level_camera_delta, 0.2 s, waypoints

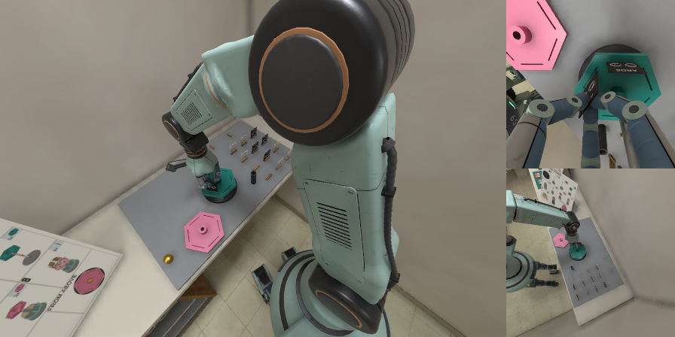R -152 514 316, 5 100 -5, 21 4 98, 0, tips 0 -10 146, 7 3 146, -5 3 147. Base. Camera 1498, 0 81 59, 100 0 0

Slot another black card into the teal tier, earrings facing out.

R500509499500500501500t500506497i493497496m509494494 B500500500
